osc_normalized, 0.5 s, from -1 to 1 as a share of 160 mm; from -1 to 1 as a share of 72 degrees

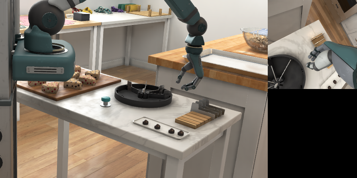R 588 120 104, -50 33 -80, 67 -44 -60, 15, tips 15 32 125, 24 61 125, 6 61 125. Base. Camera 56 -1306 534, 22 93 -30, 98 -21 8

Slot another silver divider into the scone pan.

[0.069, -0.251, 0.029, 0.003, 0.001, -0.656, 0.70, 0.000, 0.000, 0.000, 0.000, 0.000, 0.000, 0.000, 0.000, 0.000, 0.000, 0.000, 0.000]
